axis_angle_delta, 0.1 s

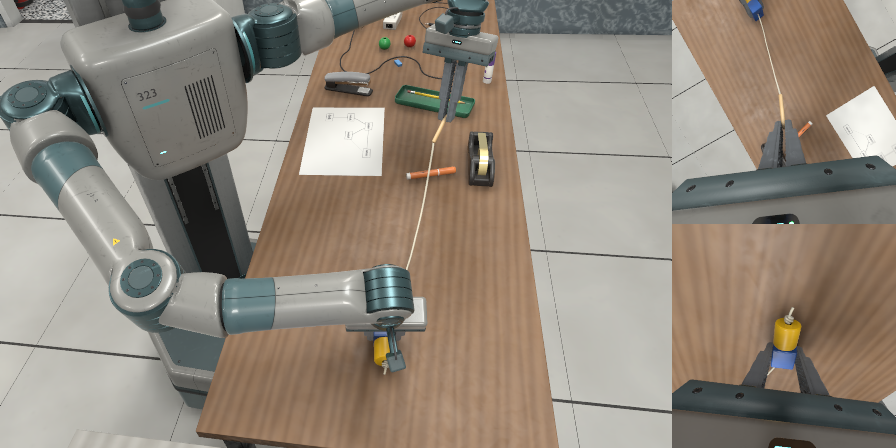R 623 122 25, -27 19 -94, -58 -81 0, 39. L 388 459 237, 10 -20 -97, -89 -46 0, 6. Base. Camera 1039 -200 878, -60 34 -73, 55 83 -6

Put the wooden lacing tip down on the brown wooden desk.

right position: 0.0 0.0 0.0; gripper: 0.0
left position: 0.9 -0.7 -7.4; rotation: -0.40 -0.22 -0.89 7.3; gripper: 0.0
base: 0.0 0.0 0.0
